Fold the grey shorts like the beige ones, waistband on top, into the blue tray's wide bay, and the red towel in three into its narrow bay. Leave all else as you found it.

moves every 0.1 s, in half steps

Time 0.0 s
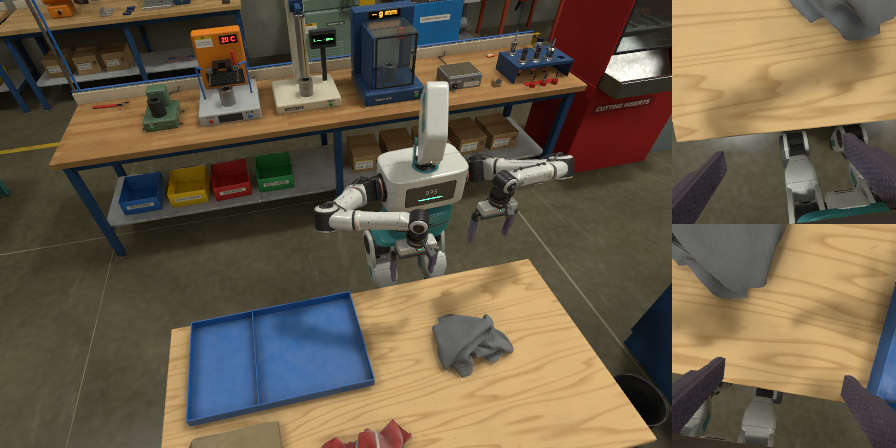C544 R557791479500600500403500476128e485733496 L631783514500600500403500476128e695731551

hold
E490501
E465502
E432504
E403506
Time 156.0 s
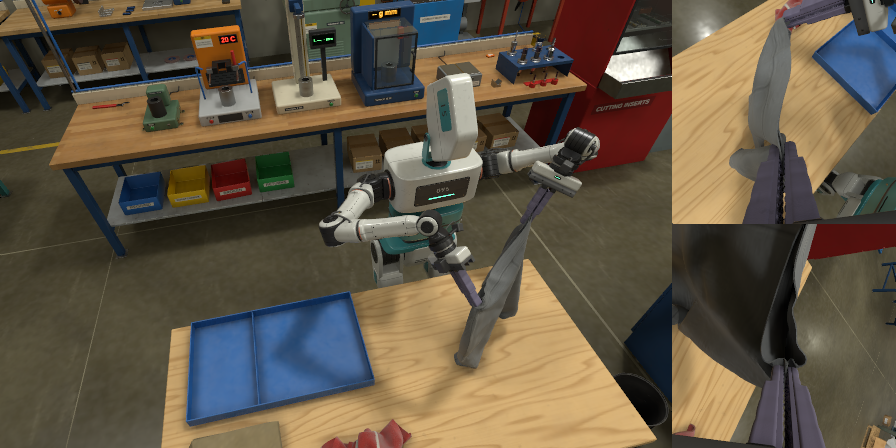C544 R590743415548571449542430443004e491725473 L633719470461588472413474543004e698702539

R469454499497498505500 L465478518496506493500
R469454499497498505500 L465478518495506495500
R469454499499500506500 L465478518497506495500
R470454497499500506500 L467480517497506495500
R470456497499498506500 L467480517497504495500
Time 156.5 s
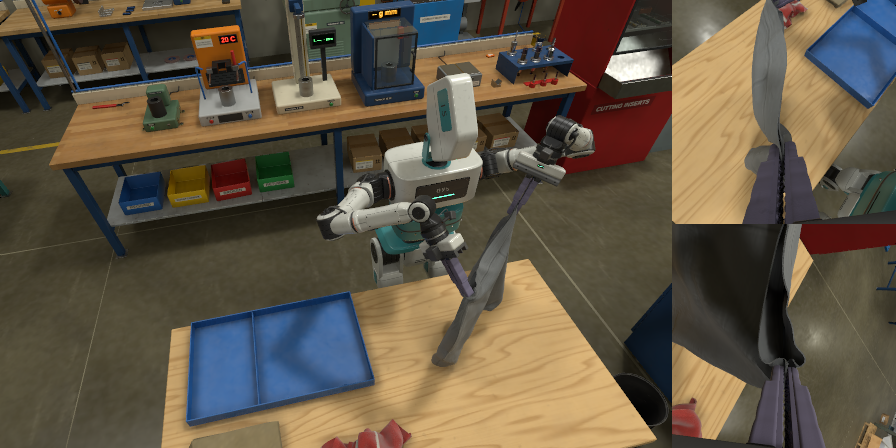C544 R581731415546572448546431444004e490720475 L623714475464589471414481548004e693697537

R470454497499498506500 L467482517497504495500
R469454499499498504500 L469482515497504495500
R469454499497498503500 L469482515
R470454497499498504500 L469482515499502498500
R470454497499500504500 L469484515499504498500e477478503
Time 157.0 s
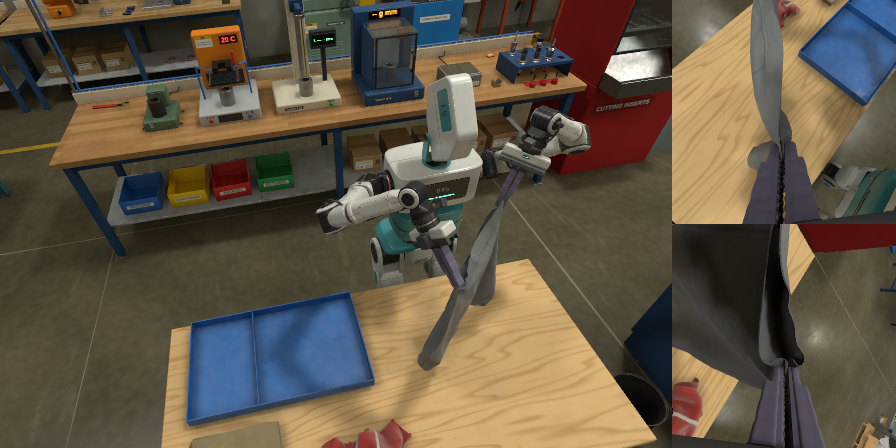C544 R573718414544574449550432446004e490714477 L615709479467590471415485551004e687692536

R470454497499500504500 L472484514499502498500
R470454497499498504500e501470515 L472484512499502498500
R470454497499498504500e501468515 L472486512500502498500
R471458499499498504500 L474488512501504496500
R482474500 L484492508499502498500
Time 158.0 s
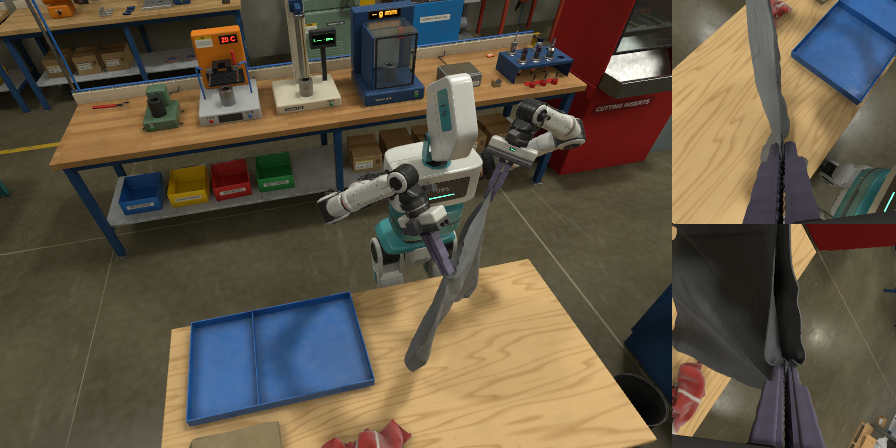C544 R565706414542575449553434447004e491707480 L607706482469590471416488553004e681686536

hold
hold
hold
hold
hold
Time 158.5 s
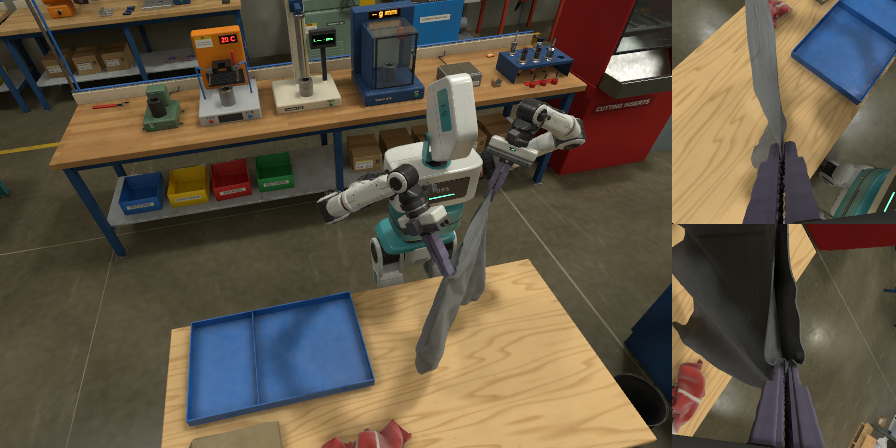C544 R565706414542575449553434447004e491707480 L607706482469590471416488552004e681686536

hold
hold
hold
hold
hold
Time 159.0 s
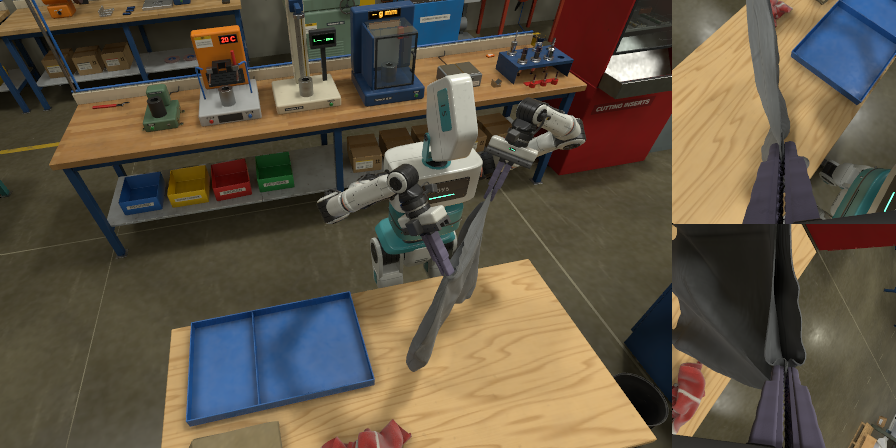C544 R565706414542575449553434447004e491707480 L607706482469590471416488552004e681686536

hold
hold
hold
hold
hold
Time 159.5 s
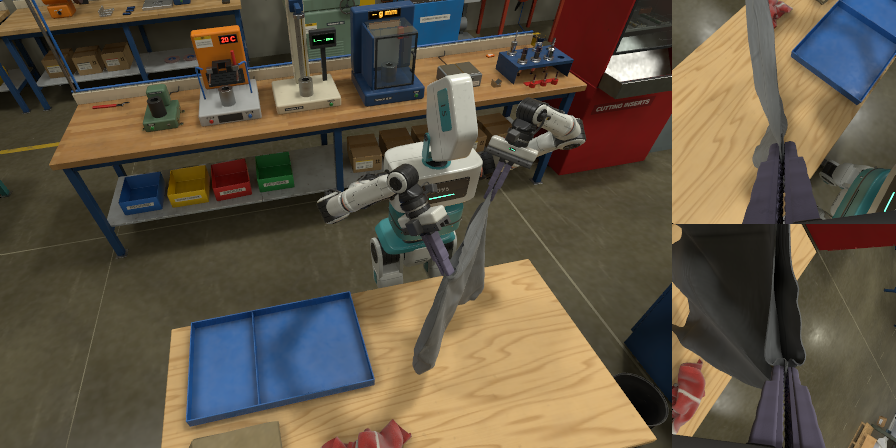C544 R565706414542575449553434447004e491707480 L607706482469590471416488552004e681686536

hold
hold
hold
hold
hold
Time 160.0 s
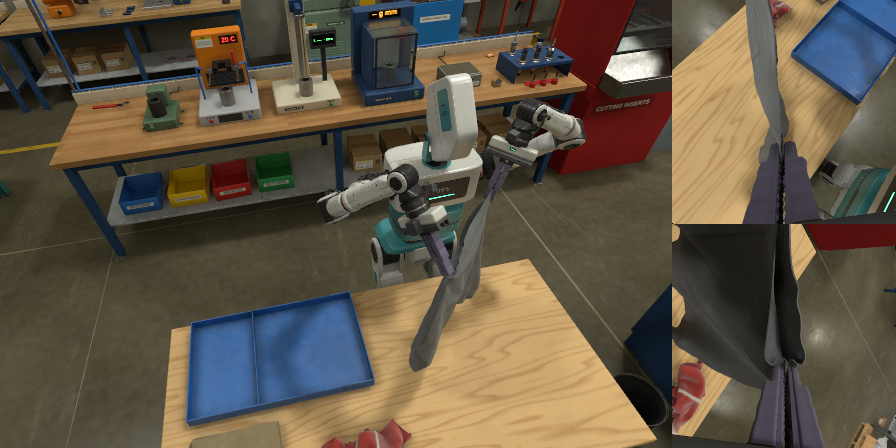C544 R565706414542575449553434447004e491707480 L607706482469590471416488552004e681686536

hold
hold
hold
hold
hold
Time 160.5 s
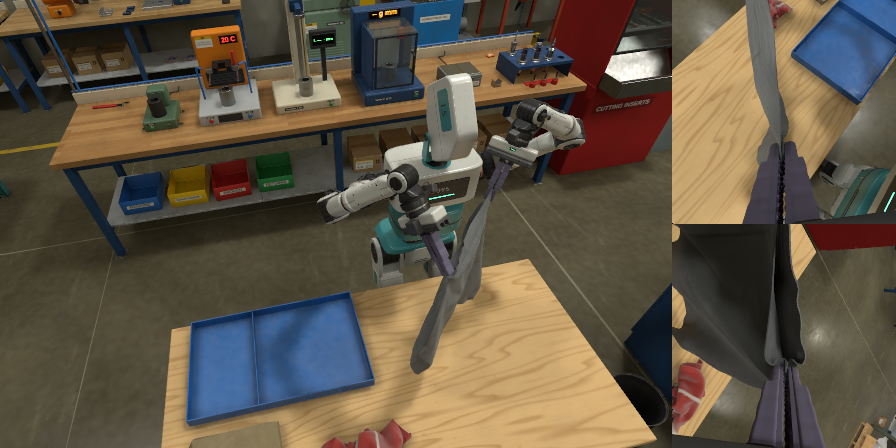C544 R565706414542575449553434447004e491707480 L607706482469590471416488552004e681686536

hold
hold
hold
hold
hold
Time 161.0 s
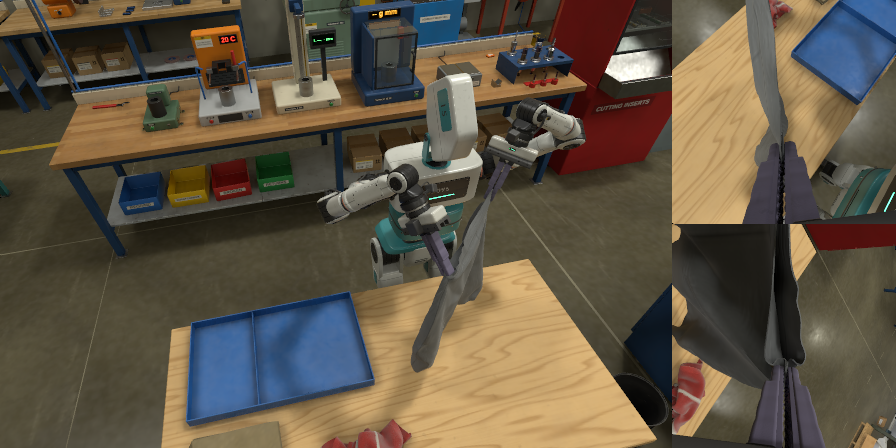C544 R565706414542575449553434447004e491707480 L607706482469590471416488552004e681686536

hold
hold
hold
hold
hold
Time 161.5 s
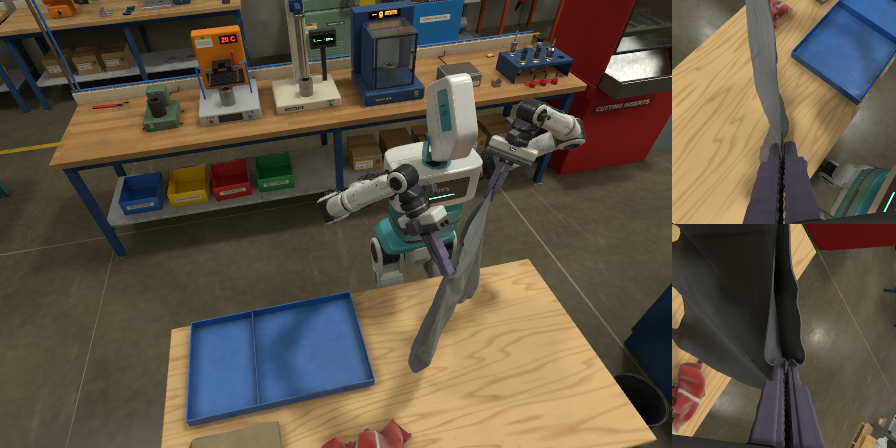C544 R565706414542575449553434447004e491707480 L607706482469590471416488552004e681686536

hold
hold
hold
hold
hold
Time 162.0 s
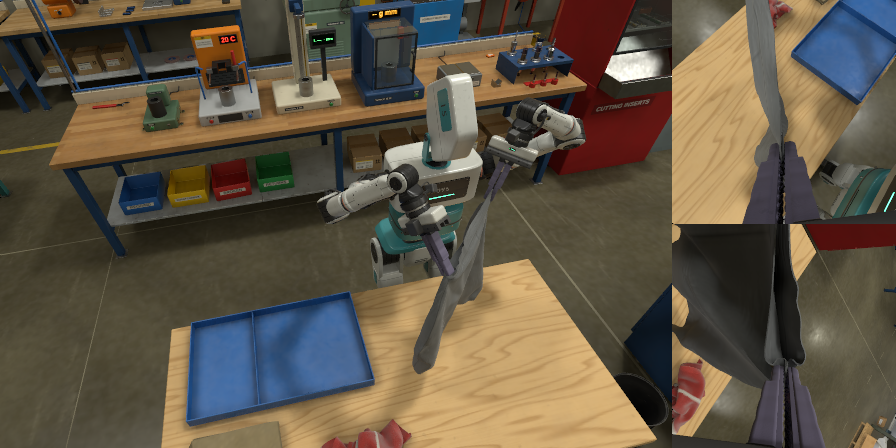C544 R565706414542575449553434447004e491707480 L607706482469590471416488552004e681686536

hold
hold
hold
hold
hold
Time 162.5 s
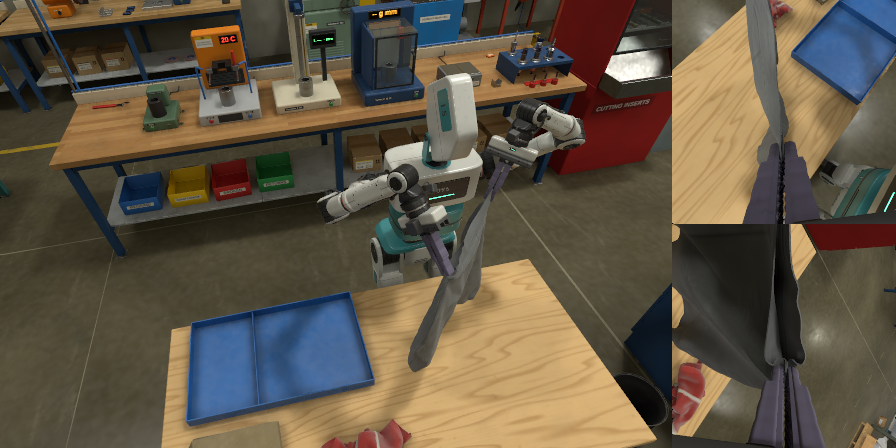C544 R565706414542575449553434447004e491707480 L607706482469590471416488552004e681686536

hold
hold
hold
hold
hold
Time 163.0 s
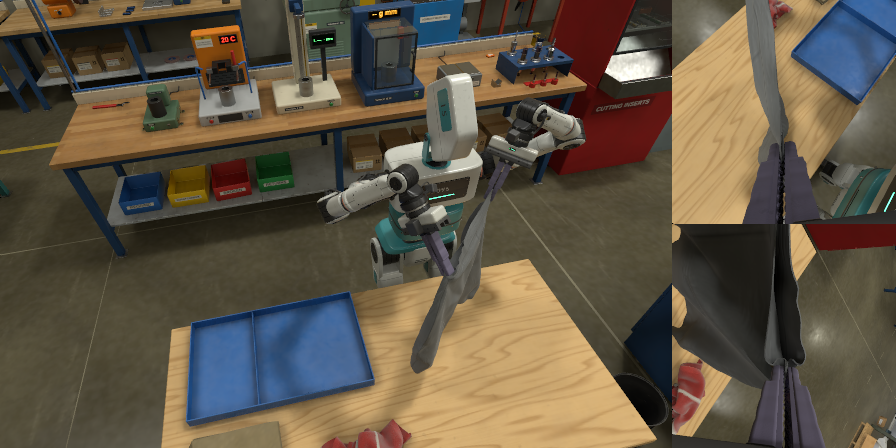C544 R565706414542575449553434447004e491707480 L607706482469590471416488552004e681686536

hold
hold
hold
hold
hold
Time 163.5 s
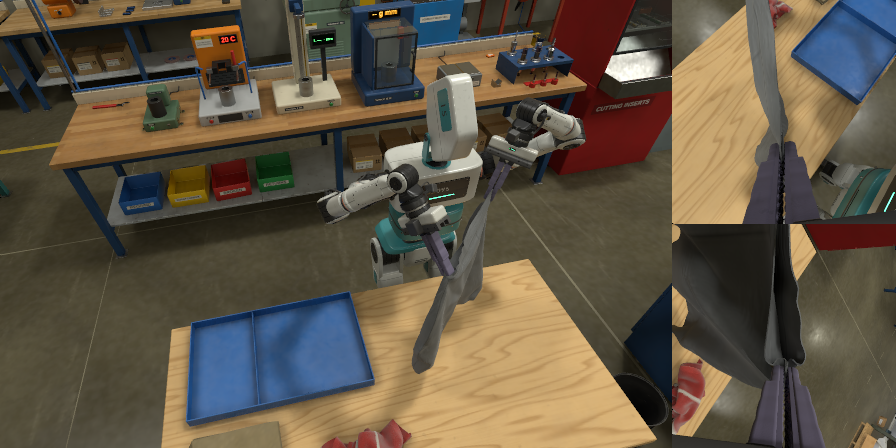C544 R565706414542575449553434447004e491707480 L607706482469590471416488552004e681686536

hold
hold
hold
hold
hold
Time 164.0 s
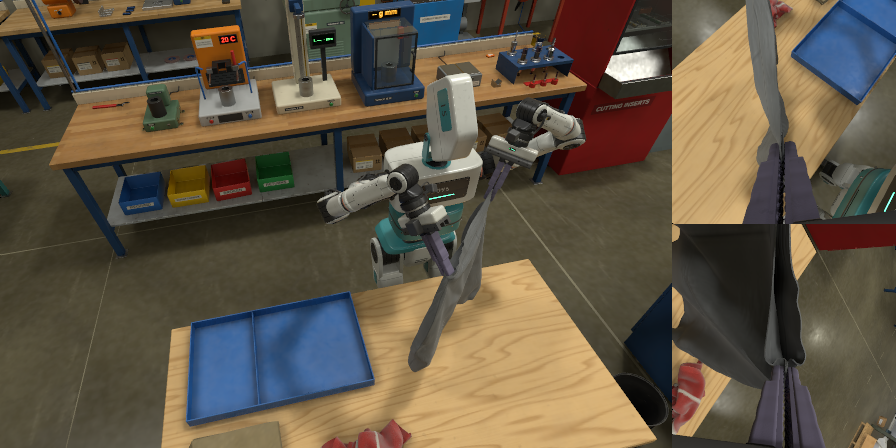C544 R565706414542575449553434447004e491707480 L607706482469590471416488552004e681686536

R494506484497502503500 L477506494502496509500
R487512468495502505500 L451512488504492517500
R485514461495500505500 L442516484505492520500
R482514463497500505500 L442516484507492520500
R486514466497502505500 L444516486507490520500e495508486
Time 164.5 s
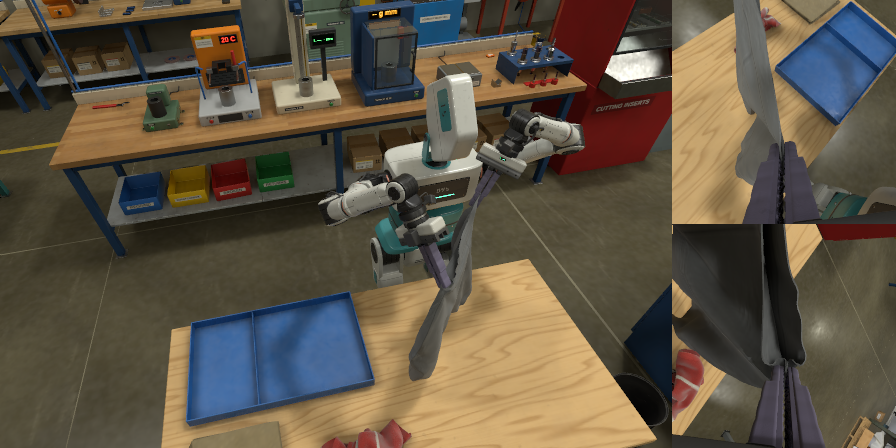C544 R561710405539575446556435449004e492708479 L594709478457586473415472545004e679688531

R487516468495502505500 L446516487505490522500e497506489
R487516470495502505500 L447516489505490522500
R484516471495502505500 L448516487505490522500
R488518472495500505500 L448518487505492522500
R488518474495500505500 L448518487505492522500
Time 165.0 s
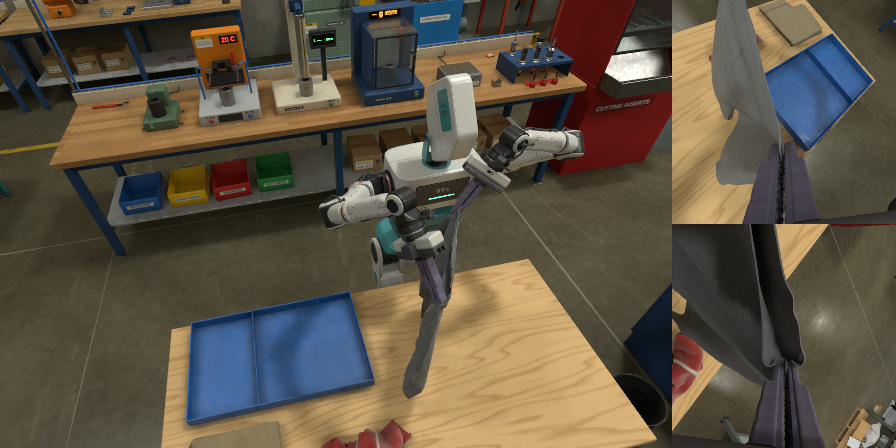C544 R558715397535575443558435451004e492710477 L579714475443578473419454536004e678691527

R489518477497502505500 L450518488505490520500
R488518481497502505500 L449518489505490520500e495508488
R490520483497500505500 L447520489509492521500e491508485
R490520483497502503500 L448520487512494519500
R490520483497502503500 L444520486514496518500
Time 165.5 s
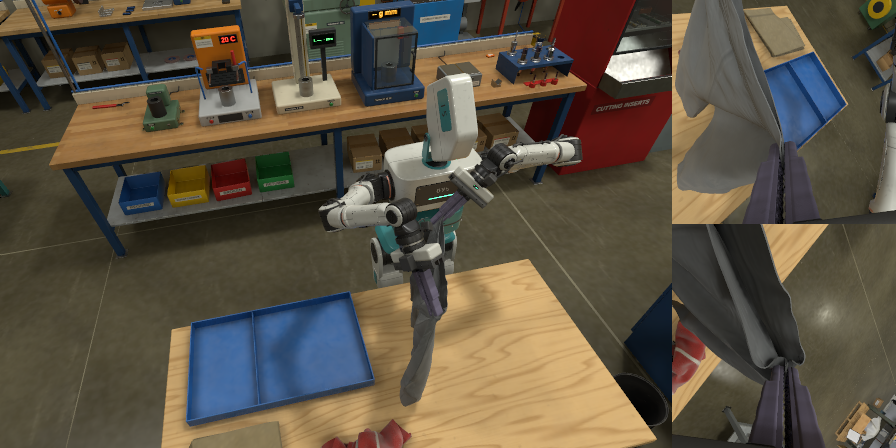C544 R555720392531575441560437452004e492713477 L565720471432569474426437525004e676694522

R490520483 L441520488516496518500
R491522485498500501500 L439522487516496518500
R491522485498502501500 L439522487516496518500e475520469
R491524487497502503500 L444522486516496520500e476520471
R490524489 L449524490516496518500
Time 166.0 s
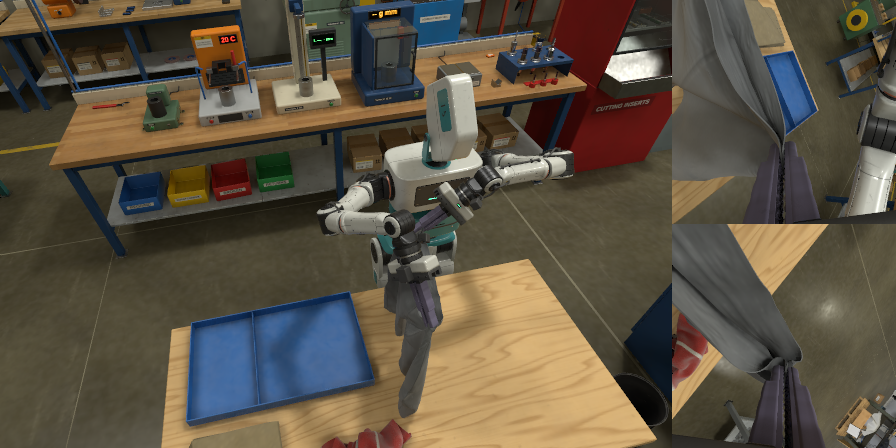C544 R552727388528574439561437452004e490716476 L549727467422560482438423511004e668699513

R494524490500500502500 L457526491516496518500
R496526493500500502500 L465526493516496518500
R497528495498502501500 L478528497517496516500
R500528498 L490528500515496514500
R508530502500500498500 L501530502509496506500
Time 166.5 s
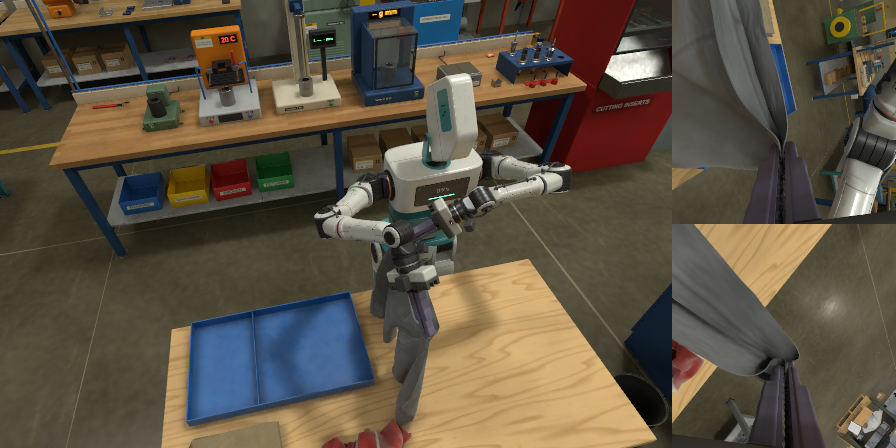C544 R552734386527574438561437452004e488720476 L542734466415551487449414497004e667708507

R516532504501500496500 L511532505506496501500
R525536508499500494500 L519534507504498499500
R534538511501500494500 L525538508505498497500
R543540511501500494500 L530540512505498497500e528502513
R550542512501500494500 L534540512505498497500e530504513
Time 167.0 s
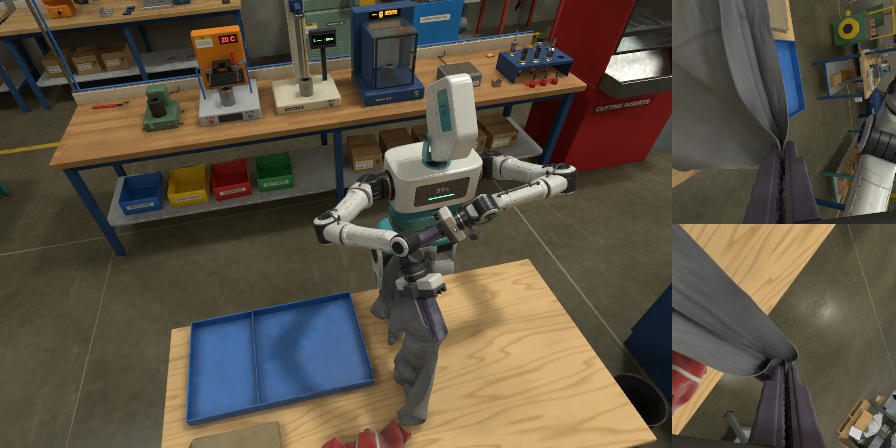C544 R561745389531573439558435451004e487724475 L548745468416553487448415492003e672710508

R554542515502500492500 L538542512505496497500
R558542516502500492500 L540544512505496497500
R560544517501500494500e515510491 L542544512505498497500
R562544515499500494500 L546544513505498497500
R560544517499500494500 L546544515505498497500
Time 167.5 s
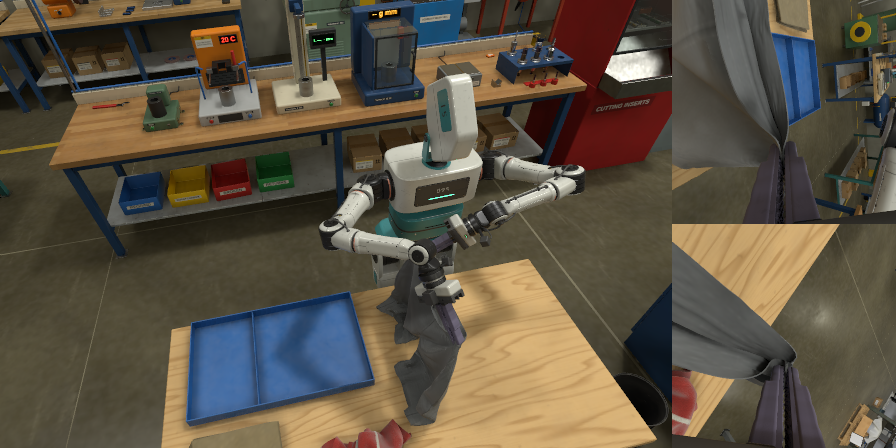C544 R577757393535572440554432450004e491728472 L560757472418555486446417487003e682715512

R556544516501500494500 L544544515507498498500
R552542515501500494500 L542546512505498497500
R550544512502500492500 L540544512505498497500
R549544512502500492500 L538542512502498499500e528516519
R544542513502500492500 L538542512e530516522
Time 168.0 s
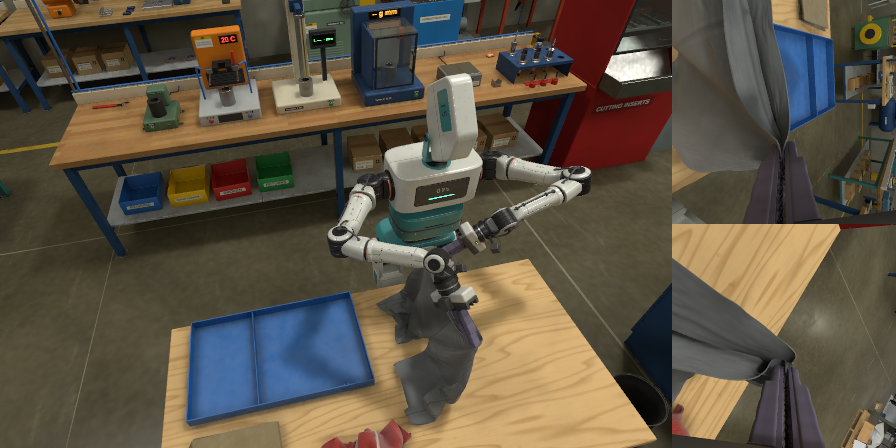C544 R591769397540571441549430449004e497734469 L571769475419557487445418483003e691720517

R542542512502500492500 L540544512498500500500
R542544512502500492500 L540544512498498500500
R542546512502502492500 L540544512498498500500
R543544511502502492500 L542546512499500498500
R543544511502500492500 L544546513499500498500
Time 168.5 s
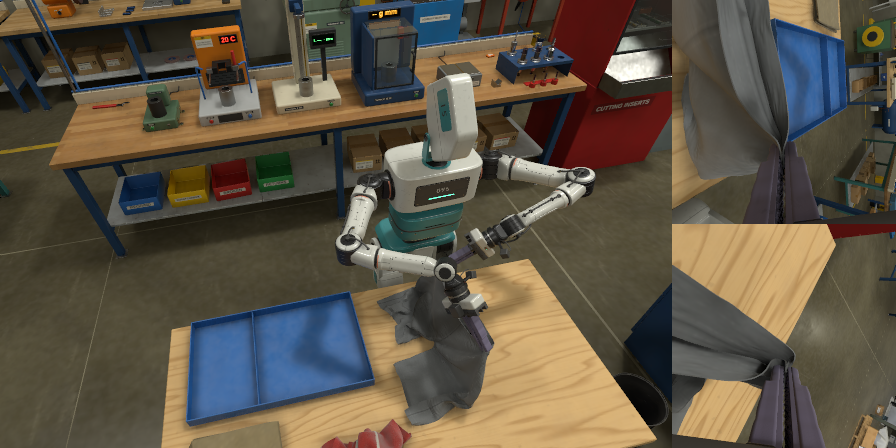C544 R602781400544569442544427447004e502740467 L582781478420557485445418484003e700728524

R541544510502500492500e522524495 L544544513498498500500
R542546512502502492500e526522494 L544544513498498500500
R542544512502502492500e528524495 L545544511
R542546512502500492500e523530497 L544546513498500500500
R541544510502502492500e525528498 L542546512
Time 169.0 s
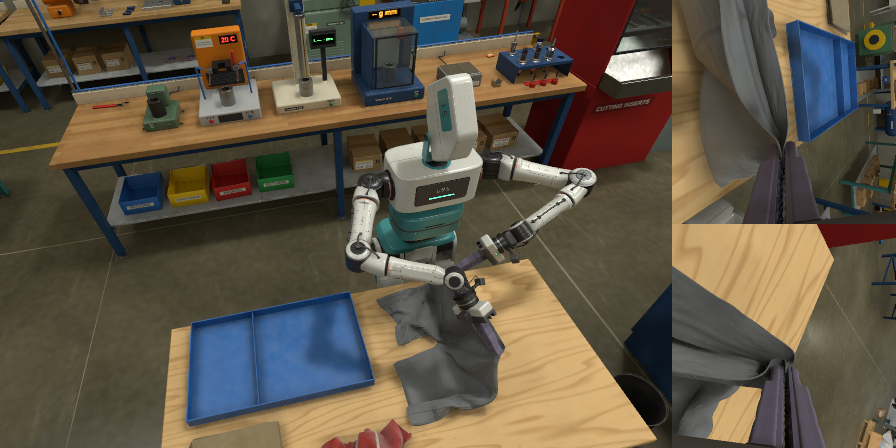C544 R614794403549567444538426445004e509747465 L595794482420557482445418485003e708737535

R542544512502502492500 L544546513498498500500
R544544513502500492500 L546544513
R543544511502502492500 L544544513499500498500
R540544512502502492500 L545544511499500498500
R542544512502500492500 L544544513
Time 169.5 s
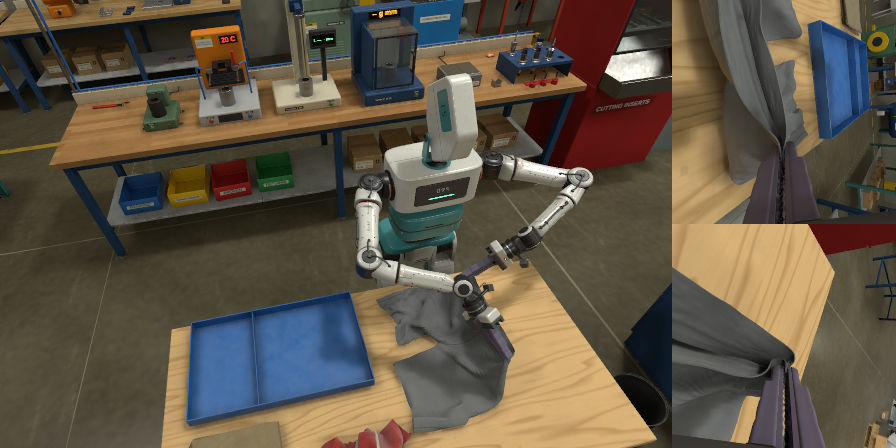C544 R626806407552565444532425443004e518756466 L607806485420557481444418486003e713745546

R544546513500502492500 L544546515e510516535
R544546513500502492500 L542548512
R542548512499502494500e537532509 L542548512
R542548512499502494500e538532512 L544548513
R544548515500502492500e537536515 L546548513
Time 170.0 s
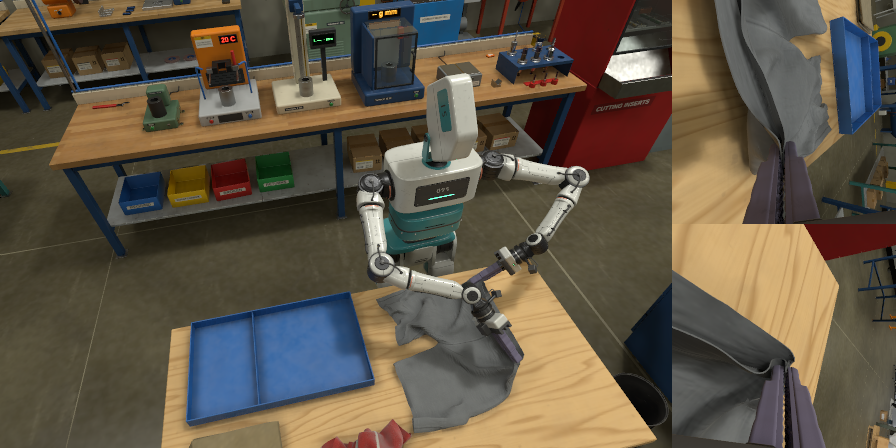C544 R638820410556561444526423442004e528766468 L619819489420557481444418486003e715750555

R544546513502502492500e538542520 L544546513
R544544513502500492500e539552526 L544544513
R544538513499502494500 L544540515
R546532513499502494500 L546534513
R548524514500502492500 L548526514500500500500
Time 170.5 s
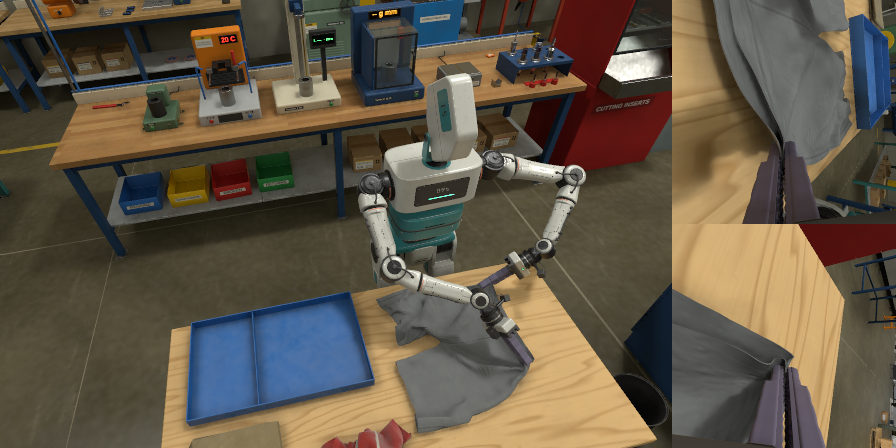C544 R650830414559558444520422441004e539777474 L631830492420557481444418486003e716753562

R549522512502502492500 L549520512500500502500
R549518512502502492500e548524530 L549518512
R549514512502502492500e548520532 L550516512500500502500
R550512512502502492500 L552512513499500504500
R549508510502500492500 L549508512
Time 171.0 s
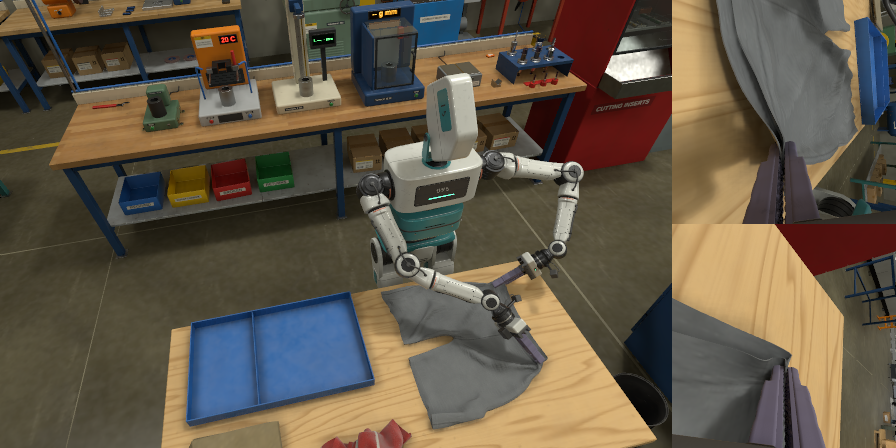C544 R664835417562555444513422439004e553781482 L645834496419555480447416487003e716754568

R531506508 L529504507
L510502502
L500500500
hold
hold
hold
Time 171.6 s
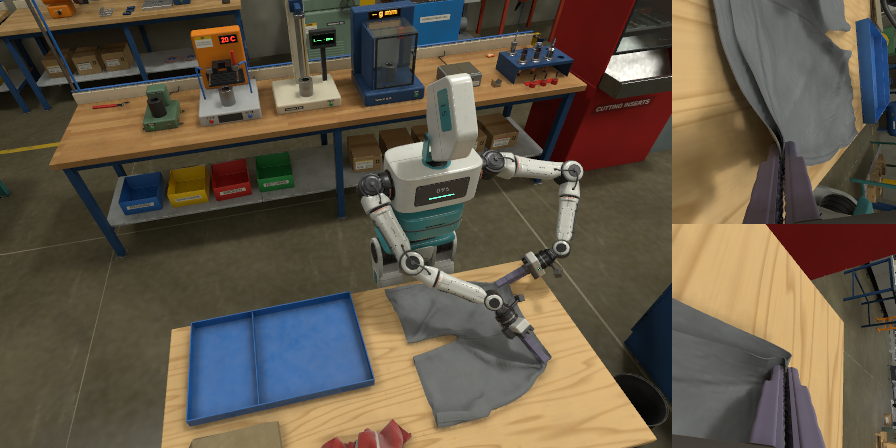C544 R666835418563554444513422438004e557781484 L648834497419555480447416487003e716753569

hold
L500500500500500502500
R500500500500500498505
hold
R500500498500500500510
hold
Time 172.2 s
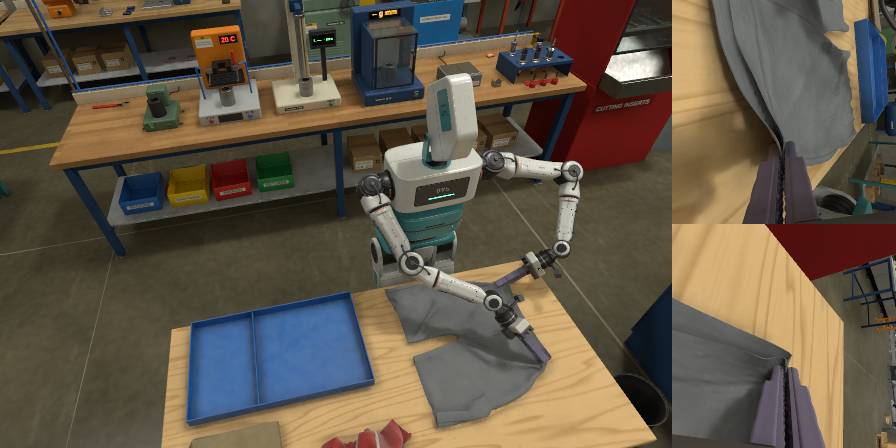C544 R666835418563554445512422438008e557781484 L648834496418554480447416487003e716754569

hold
hold
R500500500500500500506
R500500498
R500500498500500500506
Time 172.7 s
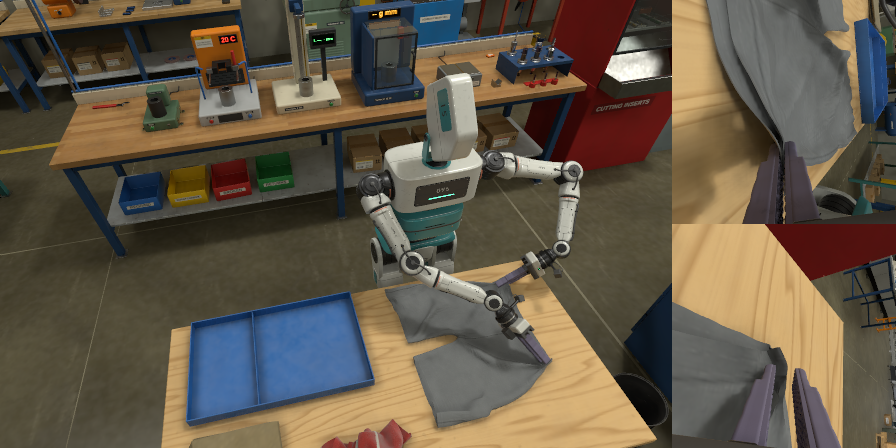C544 R667835418563554445513422438020e557781484 L647834497418554480447416487003e716754569

R500500498
hold
hold
R491466504502498507503
R481434510505496514505
